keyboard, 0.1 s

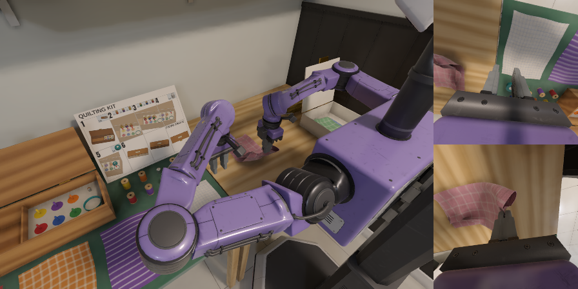R 189 599 633, 0 100 1, 47 1 -88, 2. L -4 537 484, 0 100 0, -84 0 -54, 29. Base. Camera 717, -1 67 74, 100 2 0

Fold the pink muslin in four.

R> a2 r10 w4
